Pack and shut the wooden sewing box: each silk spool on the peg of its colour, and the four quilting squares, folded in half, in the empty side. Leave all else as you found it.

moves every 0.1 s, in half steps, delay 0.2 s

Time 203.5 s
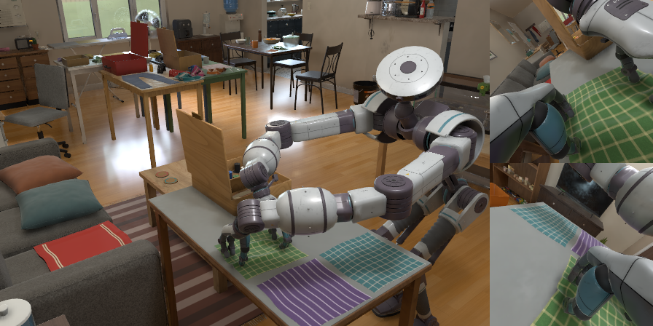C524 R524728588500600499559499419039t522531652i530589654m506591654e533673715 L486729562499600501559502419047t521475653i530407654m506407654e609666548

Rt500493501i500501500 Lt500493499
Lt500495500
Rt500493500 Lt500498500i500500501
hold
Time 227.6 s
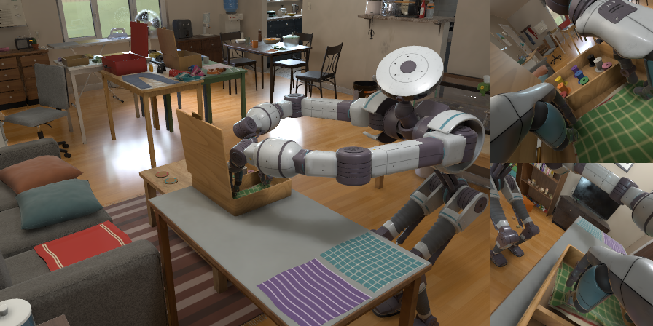C524 R516719696500600500559500419012t522542653i530574654m506574654e559665806 L480720668500600500559500419012t521458653i530426654m506425654e585654582

R498492501t500498500i500501500m500501500 L499492503t500501500i500499500m500499500
R496486505t500496500i500504500m500504500 L498484504t500504500i500496500m500496500
R494480506i500502500m500502500 L497480506t500502500i500498500m500498500
R495478508t500495500i500505500m500506500 L494480506t500506500i500495500m500495500
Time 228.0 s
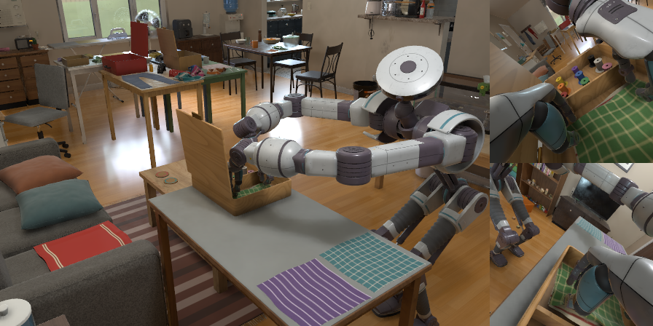C524 R516718696500600500559500419021t521538653i530579655m506579654e559665805 L480719668500600500559500419023t521463653i530420655m506420654e585654582

R496478505t500498500i500502500m500502500 L494480506t500502500i500499500m500499500
R496480505t500496500i500504500m500504500 L496480505t500504500i500496500m500496500
R497478502t500498500i500502500m500502500 L498476504t500502500i500498500m500498500
R500472500t500495500i500505500m500505500 L501472502t500505500i500495500m500495500
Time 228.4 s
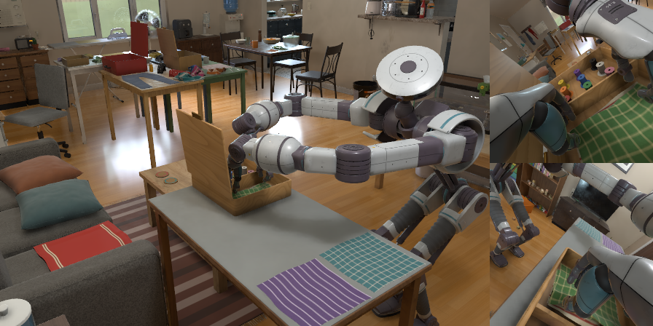C524 R515713697500600500559500419029t521533653i530583655m506583654e559664806 L479715669500600500559500419030t521467653i530417655m506417655e585652583

R502466499t500498500i500502500m500502500 L502466499t500502500i500498500m500498500
R503466498t500495500i500504500m500504500 L503466498t500504500i500496500m500496500
R502468496t500498500i500502500m500501500 L502466496t500502500i500498500m500498500e502478496
R502472496t500495500i500505500m500505500e496486498 L502472496t501505500i500495500m500495500e500476500
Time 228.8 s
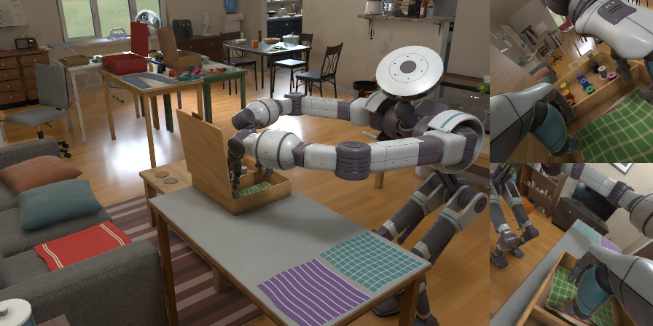C524 R514708697500600500559500419037t521530653i530587655m506587654e559663806 L479710670500600500559500419038t521471653i530413655m506413655e585650583

R502478496t500498500i500502500m500502500 L502478496t501502500i500498500m500498500e500482500
R501484497t500495500i500504500m500505500 L501484497t500505500i500496500m500496500e500492500
R502494499t500494500i500505500m500506500 L501492497t500506500i500495500m500495500
Ri500505500m500505500
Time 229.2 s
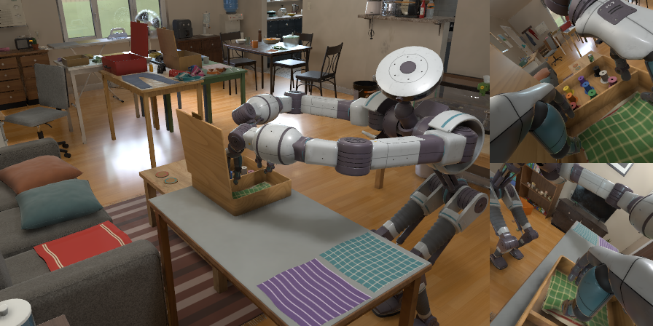C524 R515702696500600500559500419044t521526653i530591655m506591654e559661805 L479704669500600500559500419045t521475653i530409655m506409655e585646583

hold
Lt500501500
hold
hold
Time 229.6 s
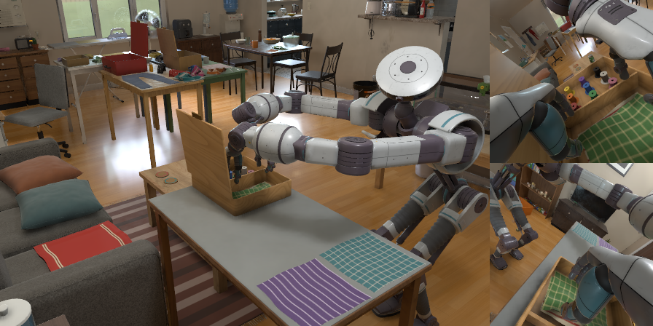C524 R515701696500600500559500419055t521520653i530596655m506596655e559660805 L479703669500600500559500419056t521480653i530404655m506404655e585645583

R507500491 L506500494
R515500482t501499500i500501500m500501500 L516500484t500501500i500499500m500499500
R531500466t501498500 L531500466
R545500450t500499500 L544500448i500499500m500499500
R559500435t500498500i500502500m500502500 L556500434t500502500i500498500m500498500e543490423
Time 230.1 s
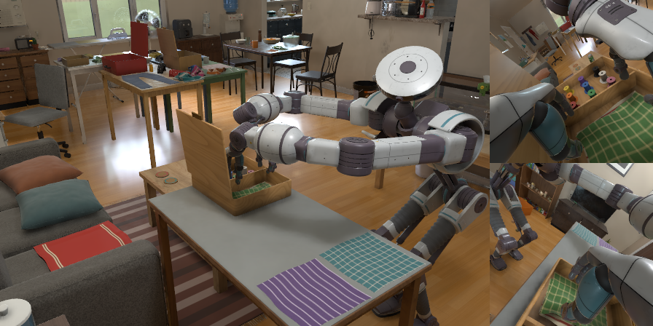C524 R517702694500600500559500419056t521520653i530596655m506596655e558661805 L481703667500600500559500419057t521481653i530404655m506403655e586645581

R566498426 L564500427m500499500e554486415
R568498423t500497500i500503500m500503500e477496469 L567498425t500503500i500497500m500497500e557490415
R568500423t500499500i500501500m500501500e475494466 L568500423t500501500i500499500m500499500e561498418
R568498423t500497500i500503500m500503500e473494462 L565498422t500503500i500497500m500497500e563494426
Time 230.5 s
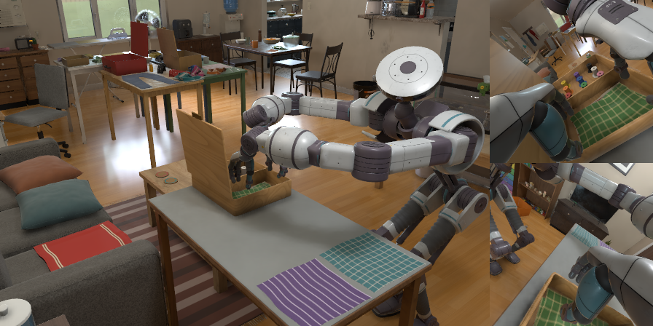C524 R529702681500600500559500419060t521518653i530598655m506598655e555661801 L493703654499600500559501419060t521482653i530402655m506402655e595643566

R571500423t500499500i500501500m500501500e471502455 L566502424t500501500i500499500m500499500
R569500424t500496500i500503500m500503500e471502455 L567500425t500503500i500497500m500497500
R568500423t500499500i500501500m500501500e469500451 L566502424t500501500i500499500m500499500
R568502423t500496500i500503500m500503500e467500440 L566502424t500503500i500497500m500497500
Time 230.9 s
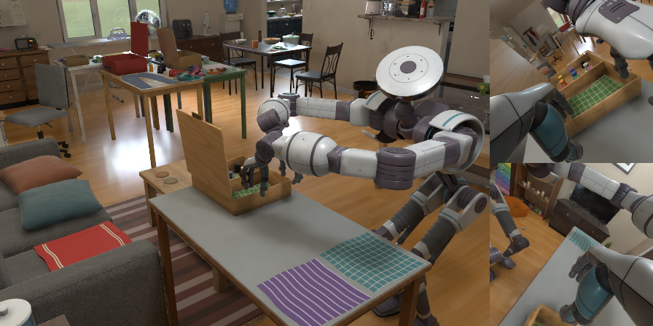C524 R545701663500600500559500419065t521516653i530600655m506601655e548661790 L509703636499600500559501419065t521485653i530399655m505399655e612642546

R568502423t500499500i500501500m500501500e467500436 L565502422t500501500i500499500m500499500
R567504421t500497500i500503500m500503500e468498433 L565504422t500503500i500497500m500497500
R565504422t500499500i500501500m500501500e468498431 L565508422t500501500i500499500m500499500
R567506421t500497500i500503500m500503500e469498421 L564506423t500503500i500497500m500497500
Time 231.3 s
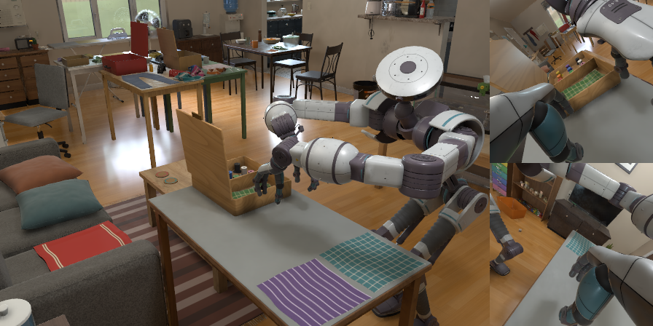C524 R559702648500600501559501419070t521513653i530603655m506603655e541660777 L522703621499600500559501419069t521487653i530397655m505397655e627644533

R565508422t500499500i500501500m500501500e471500420 L564508423t500502500i500499500m500499500
R565510422t500497500i500503500m500502500e473500416 L564510423t500503500i500498500m500497500
R564508420t500499500i500501500e476498412 L563510421m500499500
R566508419t500498500i500502500m500502500e478498408 L563508421t500502500i500498500m500498500
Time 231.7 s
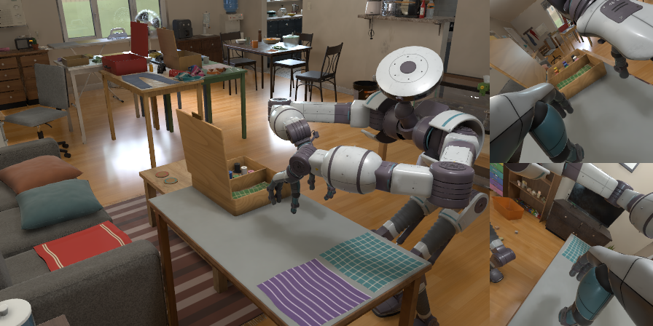C524 R570703634500600501559500419074t521511653i530605655m506605655e537660765 L534705607499600500559501419074t521489653i530395655m505395655e640645525

R566508419e482498406 L563510421
R565510422t500498500i500502500m500502500e486498406 L563510421t500502500i500498500m500498500
R564510420e490496404 L563510421
R564510420t501498500i500502500m500502500e494496399 L563510421t500502500i500498500m500498500
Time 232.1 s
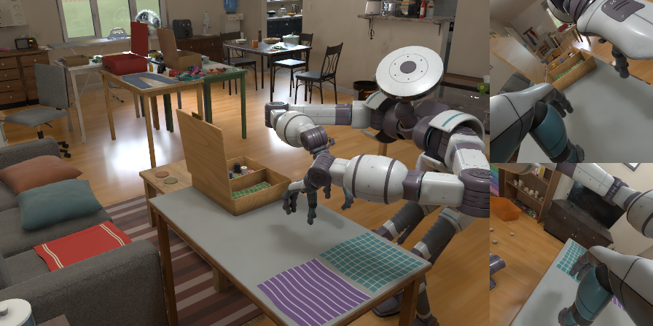C524 R585705615500600501559500419078t521509653i530607655m506607654e531659741 L548707589499600501559501419078t521491653i530393655m505393655e662649517

R564508420e498498399 L564512423
R565510422t500498500i500502500m500502500e502498401 L563510421t500502500i500498500m500498500
R564510420e506498401 L563510421
R564510420t500498500i500502500m500502500e511498401 L563510421t500502500i500498500m500498500
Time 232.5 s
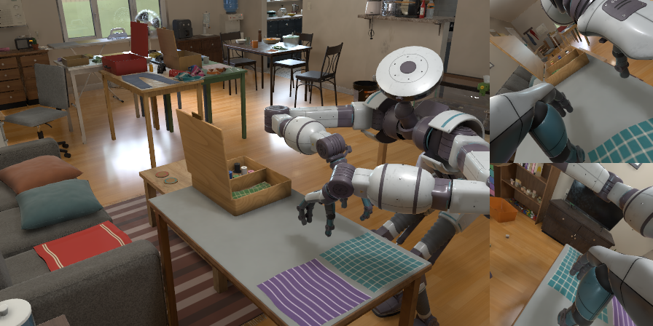C524 R597707601500600501559500419081t522508653i530609655m505609654e531658725 L560709576499600501559501419081t521493653i530391655m505391655e675651513

R564508420e517498399 L563510421
R565510422t500498500i500502500m500502500e521500402 L563510421t501502500i500498500m501498500
R564512423t500498500e525502404 L560512425
R555524435t500498500e523510421 L551526437t500502500
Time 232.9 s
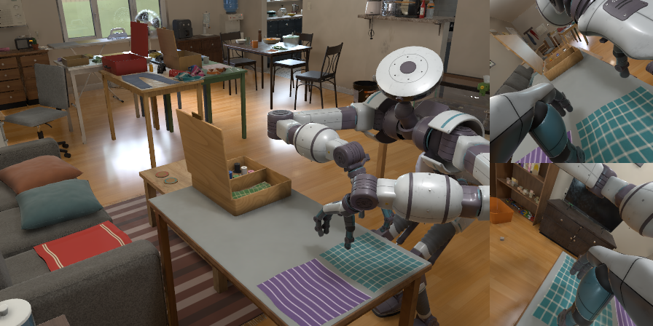C524 R610709585500600501559500419084t521506653i530611655m505611654e533657704 L572710560499600501559501419085t521494653i530389655m505389655e692653512

R540538451497500499500e519518445 L539538452m500499500
R521548473 L522550471t500501500
R507552489 L509552488
R499552498 L502554499
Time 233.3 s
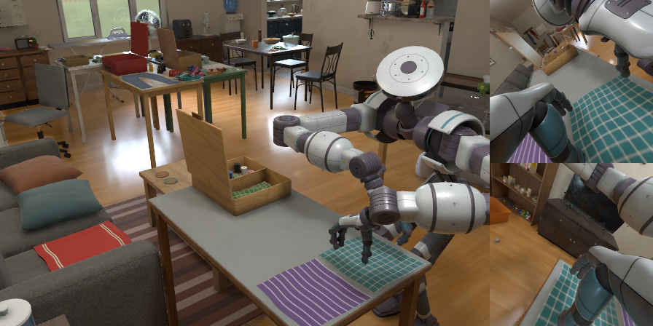C524 R620715573500600500559500419087t521504653i530612655m505612654e538659687 L582716548499600501559501419088t521496653i530388655m506388655e704655512

R500550500 L498550501
R501538502 L500538500
R500522500 L500522500
R500512500 L500510500
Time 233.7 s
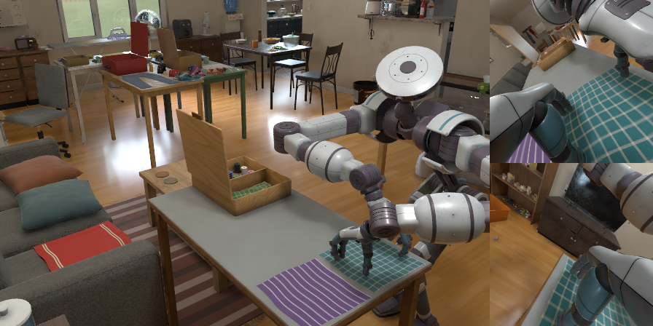C524 R621725572500600500559500419087t521504653i530612655m505612654e539666685 L583727547500600501559501419088t521496653i530388655m506388655e705658512

R500510500 L501508502
L500506500
R500504500 L500506500
hold
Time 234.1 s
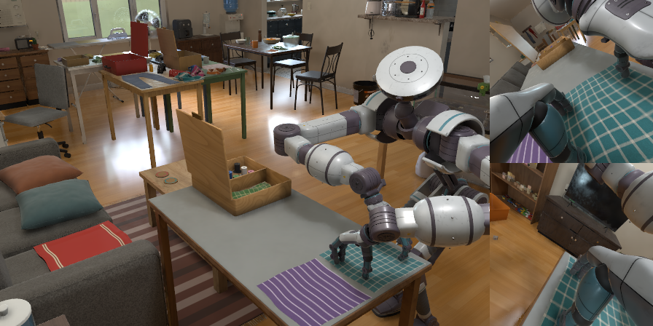C524 R621728572500600500559499419087t521504653i530612655m505612654e539668685 L583729547499600501559501419088t521496653i530388655m506388654e705659512

hold
Rt500502500i499499500m501498500 Lt500499500i500501500m500502500
R500504500t500504500m500499500 Lt500497500m500501500
Rt500511500i500494500m500496500 Lt500489500i499506500m500504500
Rt501518500i500489500m500493500 Lt501482500i499510500m500506500
Rt501521500i500488500m500492500 Lt501480500i500512500m500508500
Rt501518499i500490499m500492499 Lt501482499i500511500m500509500
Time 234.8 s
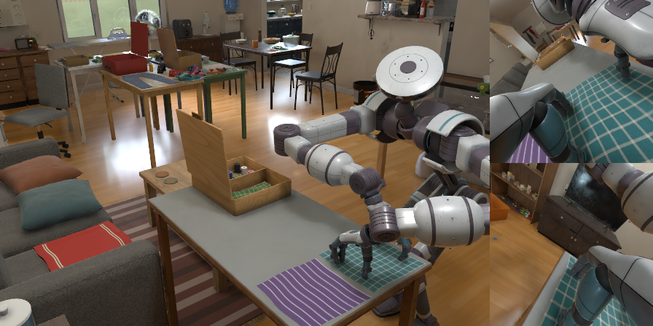C524 R621728572500600499559499419081t521508653i530608655m505611654e539668685 L583729547499600501559501419082t521492653i530391655m506389654e705659512

Rt501511499m500493500 Lt500489499m500507500
Ri500496500m500494500 Lt500495499i500506499m500507500
Rt500503499 Lt500501500i500504499m500504500
Rt500497500i500503500m500501500 Lt500506501i500500499m500499500
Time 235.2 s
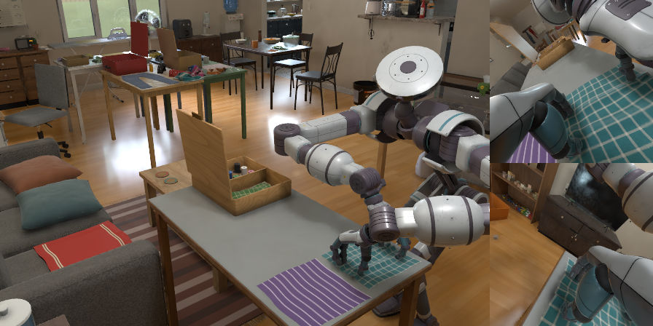C524 R621728572500600500559500419057t521522653i530597654m506600654e539668685 L583729547499600501559501419055t522475653i530400655m506399654e705659512

Rt500490500i500507500m500505500 L501504497t499512500i500494500m500496500
Rt500488501i500508500m500506500 Lt499514501i500492501m500495501
Rt500488501m500506501 Lt499514500m500495500
R498504501t500489500 Lt500511500m500495500
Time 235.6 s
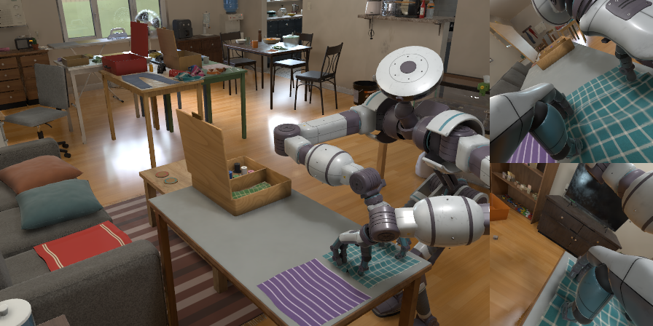C524 R621728572500600500559500419063t521518653i530602654m505602654e539668685 L583729547499600500559501419063t521482653i530398654m506399654e705659512

Rt500491500i500501500 Lt500505500i500498500m499495500
Rt500494500 Lt500499500i500498500
Rt500501500 Lm500499500
Rt500503500m501501500 Li500496500m500501500
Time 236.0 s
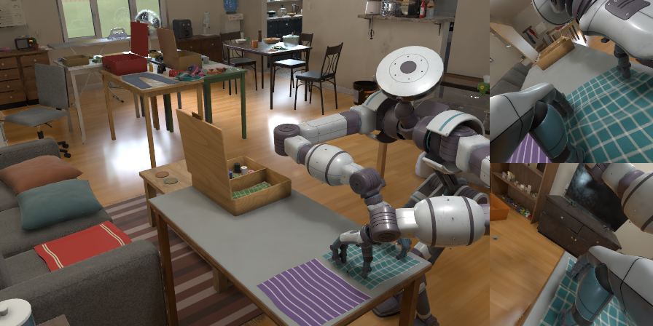C524 R621728572500600499559499419076t521508653i530604654m506605654e539668686 L583729547499600501559501419075t521491653i530398655m505394654e705659512

Rt500505500i500498500m500498500 Lt500496500i500501500m500503500
Ri500497500 Lt500495500i500502500m500501500
Rt501512500i500493500m500496500 Lt501488500i500507500m500503500
Rt501519499i500489499m500493499 Lt501481499i500512499m500506500
Rt501521498i500488499m500492499 Lt501481498i500514498m500507499
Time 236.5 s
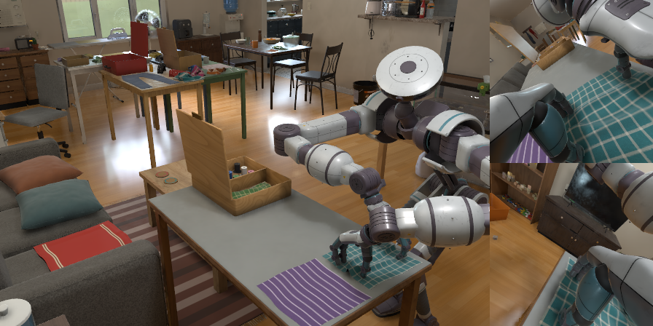C524 R621728572500600499559499419073t521510653i530602654m506605654e539668686 L583729547499600501559501419070t521487653i530398655m506395654e705659512

Rt501519498i500489499m500492499 Lt501484498i500512498m500508499
Rt501511499m500493500 Lt500492499i500506500m500507500
Rt501504500i500497500 Lt500498500m500504500
Rt500496501i500503501m500500501 Lt499505501i500496501m500501501
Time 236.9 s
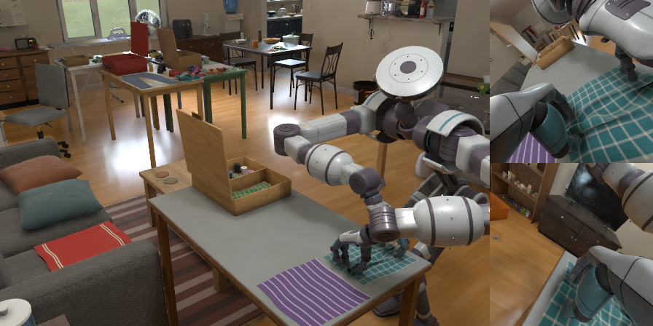C524 R621728572500600500559500419043t522529652i530589654m506596653e539668685 L583729547499600500559501419041t522469652i530412653m506403653e705659512

Rt500491501i500508501m500503501 Lt499511502i500491501m500499501
Rt500489501i500509501m500504501 Lt499512501i500490501m500498501
Rt500489501i500508500m500504500 Lt500511501i500491501
Rt500490501i500506500m500504500 Lt500510500i500494500m500498500
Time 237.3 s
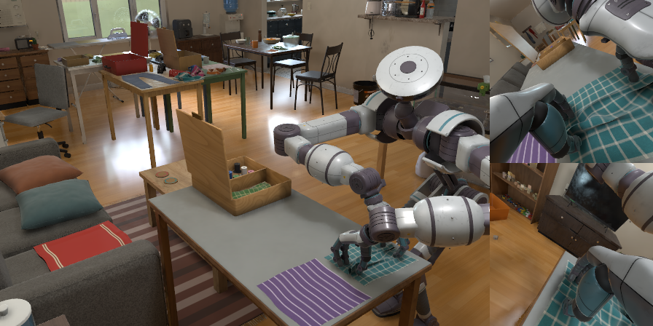C524 R621728572500600500559500419045t522527652i530592654m506594654e539668685 L583729547499600500559501419046t521473653i530409654m506405654e705659512

Rt500491501 Lt500507500i500494500m500498500
Ri500500501 Lt500505500i500494500m500498500
Rt500492500i500498500m500499500
Rt500493500 Lt500501500
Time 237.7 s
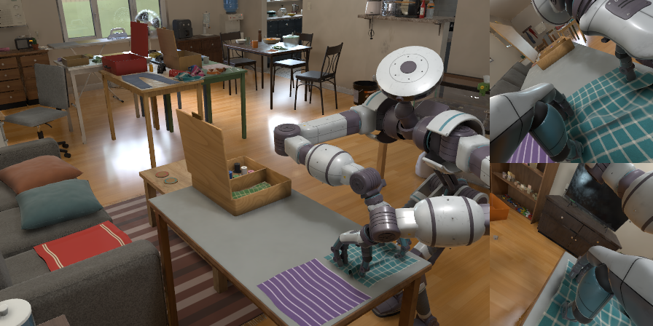C524 R621728572500600500559500419058t521520653i530599655m506598654e539668685 L583729547499600501559501419060t521483653i530403654m506403654e705659512

Lt500499500i500498500
Rt500502500 Lt500494500i500502500m500501500
Rt500507500i500497500m500499500 Lt501490500i500505500m500502500
Rt501510500i500496500m500498500 Lt501487499i500507500m500503500
R500502500e498494501 Lt501492499i500504500
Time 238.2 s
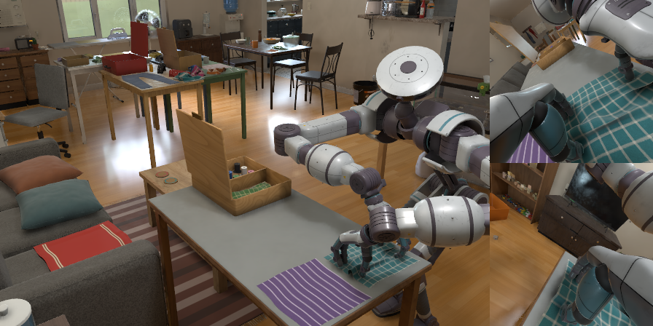C524 R621728572500600500559500419059t521518653i530597654m506597654e539668685 L583729547499600500559501419059t521483653i530403654m506403654e705659512

Ri500498500m500498500 L500502500t500501500i500499500
R501498497t500505499i500498500m500498500 L501498497t499504500i500499500m500501500
R499494498m500498500 L501494497m500501500
R499492498t499500500i500499500m500499500 L500492500t500501500
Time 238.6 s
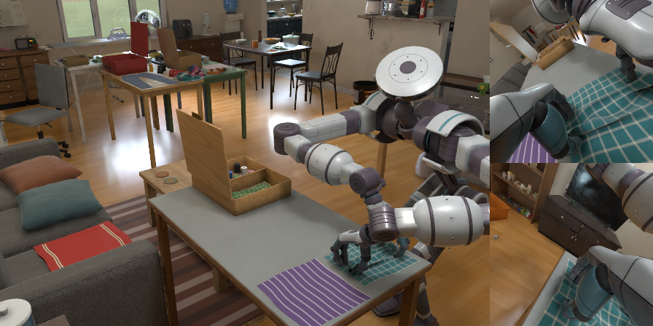C524 R621728572500600500559500419050t522524653i530593654m506595654e539667685 L582729547499600501559501419047t522474653i530407654m506406654e705659512

R500494500t499496500i500502500m500501500 L499494503t500501500m500499500
Rt500495500i500503500 Li500499500
Rt500496500
Rt500500501i500498500m500499500 L500500500t500499500i500501500m500501500
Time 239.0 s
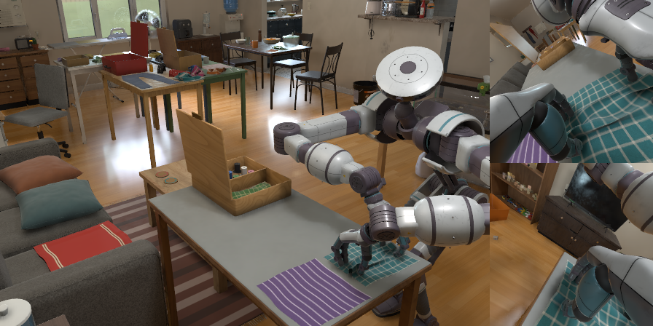C524 R621727572500600500559500419047t521526653i530592654m506593654e539667685 L583728547499600500559501419051t521478653i530406654m506406654e705659512

Rt500503500i500498500m500499500 Lt500498500i500501500m500501500
Rt501508500i500495500m500498500 Lt501492500i500505500m500502500
Rt500501500i500499500 Lt500499500i500502500
Lt500496500i500503500m500502500
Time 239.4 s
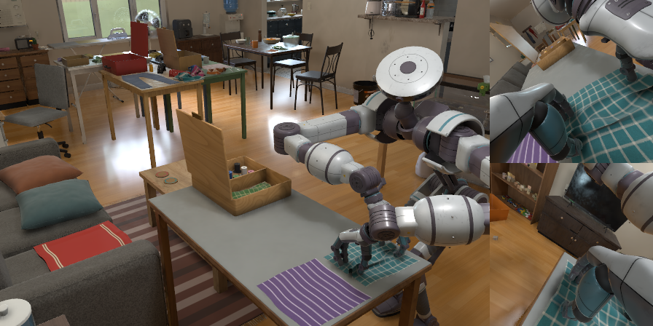C524 R621727572500600500559499419049t521524653i530592654m506593654e539667685 L583728547499600500559501419050t521477653i530407654m506406654e705659512

Lt499503500i500499500m500501500
Rt500501500i500499500m500499500 Lt500501500i500501500
Rt500501500i501500500m500501500 L498500501t500501500i500499500
Rt500505499i500497500m500499500 Lt500495500i500503500m500501500
Rt500501500i500499500 Lt500500501i500500501
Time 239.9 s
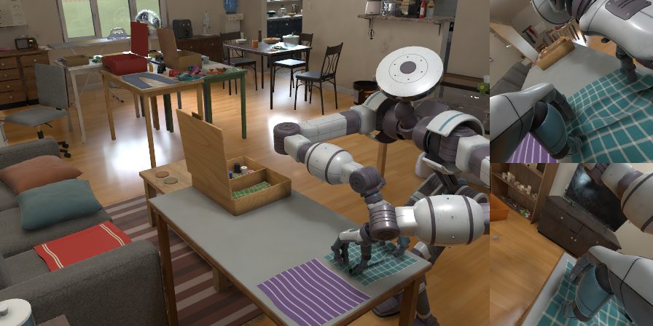C524 R621727572500600500559499419047t522525653i530591654m506592654e539667685 L583728547499600500559501419046t521475653i529409654m506408654e705659512

Rt500501500m500500501 Lt500499500i500501500
Rt500506499i500496499m500498500 Lt500492499i500505499m500504500
Rt499500500i500499500m500499500 Lt500498500i500502500m500501501
Rt500501500i500497500m500496500 Lt500499500i500502500m500504500
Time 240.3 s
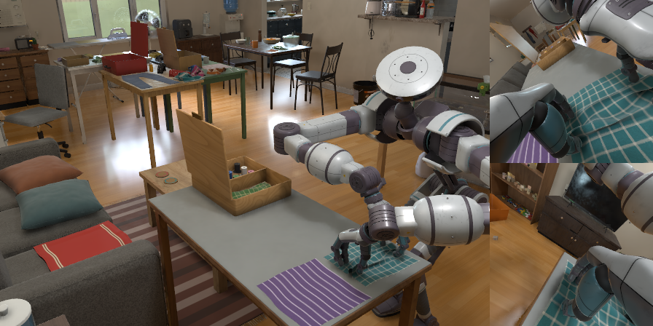C524 R621727572500600500559499419043t522527653i530590654m506592655e539667685 L582728547499600500559501419043t521473653i529410655m506409654e705659512

Rt500500501i500500501m500499500 Lt500499500i500501500m500501500
Rt501508499i500495499m500497499 Lt500501500i500501500
Rt500500501i500499500m500498500 Lt500498500i500501500m500501500
Rt500503500i500497500m500498500 Lt500501500
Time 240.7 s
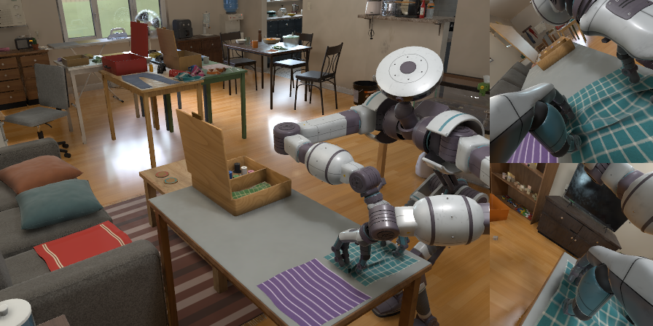C524 R621727572500600500559499419038t521530653i530587655m506589654e539667685 L582728547499600500559501419036t522469653i529414654m506412654e705659512

Rt499498501i500501501m500500501 Lt500500501
Rt500501500i500499500m500497500 Lt500501500
Rt500502500i500499500m500499500 Lt500495499i500503500m500501500
Rt500507498i500496499m500498499 L498500501t500498500i501500500
Rt500499500i500499500m500498500 Lt500499500
Rt500498500 Lt500494499i500503499m500503499
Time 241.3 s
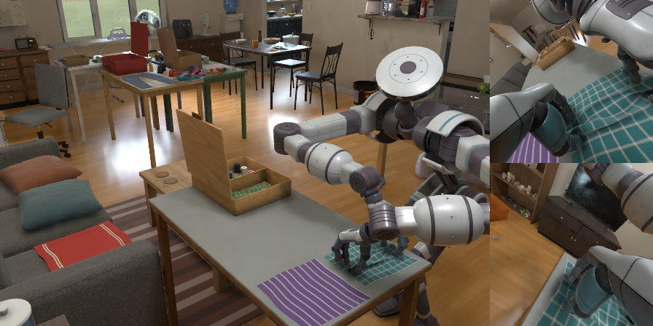C524 R621727572500600500559499419031t522533653i530584654m506586654e539667685 L582728547499600500559501419033t522468653i529415654m506414654e705659512

Rt500497501i500500501m500500501 Lt501488497i500508498m500504499
R500502500i500501500 L501502502t501483496i499511498m500506499
R500506500t500506499i500497499m500499499 L501504502m500505499
R500508500t501511498i500494499m500496499 L500508500t499510503i500495502m500499501
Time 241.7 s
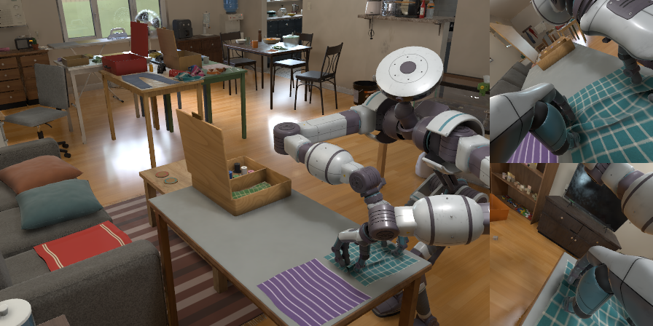C524 R621727572500600500559499419030t521533653i530583655m506584654e539667685 L582728547499600500559501419025t522462652i530418653m506416654e704659512

R500508500t500499500i500500501m500498500 L500508500t499508503i500496502m500499501
R500506500t500496501i500502501 L500508500t500502501i500500501m500501500
R500504500
Rt499495501 Lt500497500i500503500m500502500
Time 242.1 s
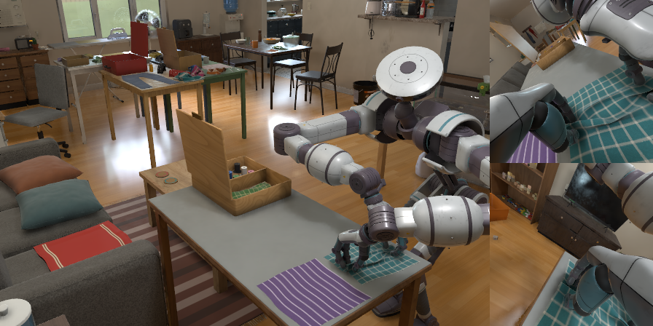C524 R621728572500600500559499419021t522540652i530579654m506582654e539667685 L582729548499600500559501419021t522461652i529420654m506418654e704660512

Ri500502500 Lt500501501i500501500
Rt499494501 Lt499503501
hold
Rt499493501
Ri500499500 Li501500500
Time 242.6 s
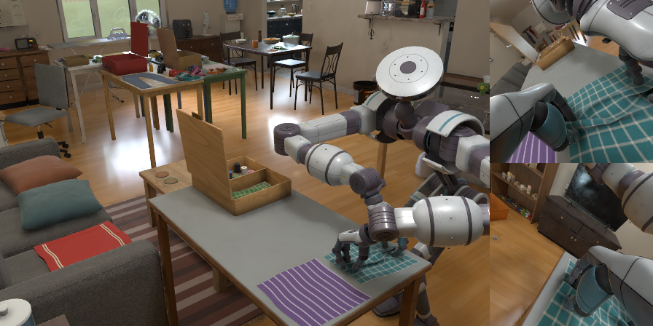C524 R621728572500600500559499419026t522536653i530583655m506582655e539668685 L582729548499600501559501419017t522458652i529422654m506421654e704660512

R500500500t500493501 L500500500
hold
Rt500495501
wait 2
R500504500t500499500 L498500501490500492500t500501500
R500506500t500502500i500498500m500498500 L495500503483500487500t500502500
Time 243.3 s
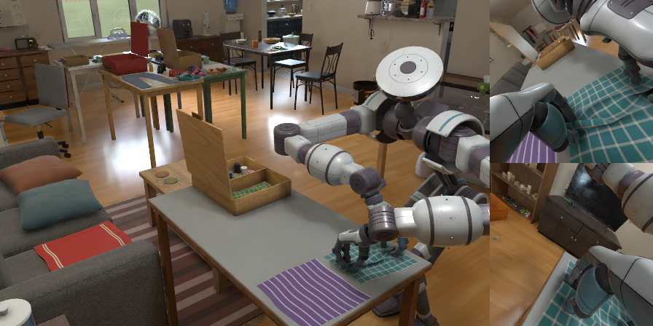C524 R621728572500600500559499419031t521531654i530582655m506582655e539667685 L582729548499600501559501419018t522459653i530422654m506421654e704660512

Rt500505499m500499500 L496502505484500489500t500503500
R499506498t501512498i500494499m500497499 L497502502t500500501
Rt502519495i500490497m500495498 L498504501t500501500i499499500m500499500
R503506494t502521495i500489497m500494498 L498504501t500496499i499501500m500501500
